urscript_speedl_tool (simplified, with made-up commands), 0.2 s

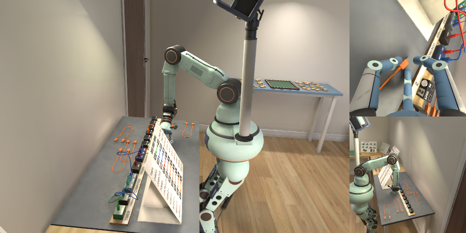R -47 808 1358, -16 69 -70, -95 -29 -8, 28, tips 0 -22 146, 20 11 146, -19 11 147. Base. Camera 843, 2 41 91, 100 -4 0

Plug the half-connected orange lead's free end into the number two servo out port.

speedl(in_tool([-0.030, -0.004, 0.039, -0.01, 0.00, 0.01]), a=5)
rq_move(204)
set_thumb([0.000, 0.000, 0.000])
set_index([0.000, 0.000, 0.000])
set_middle([0.000, 0.000, 0.000])
set_base([0.000, 0.000, 0.00])
